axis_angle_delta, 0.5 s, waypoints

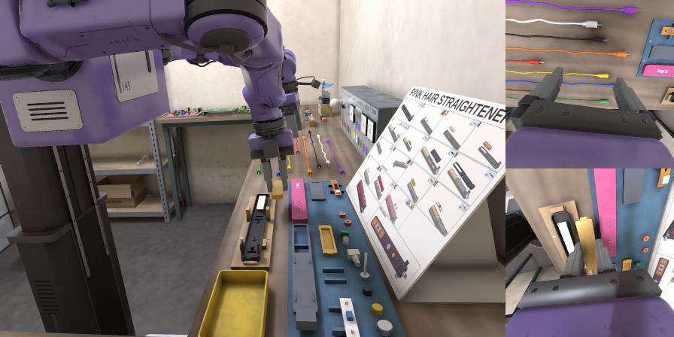R 400 42 70, 9 -3 -100, 100 -2 9, 24. L 456 386 121, 16 -2 -99, -15 -99 0, 94. Base. Camera 423 -661 348, -10 94 -32, 99 9 -7

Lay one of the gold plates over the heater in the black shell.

right position: -4.7 1.2 -2.3; rotation: -0.42 -0.91 0.00 2.9; gripper: 0.0
left position: 0.0 0.0 0.0
base: 0.0 0.0 0.0
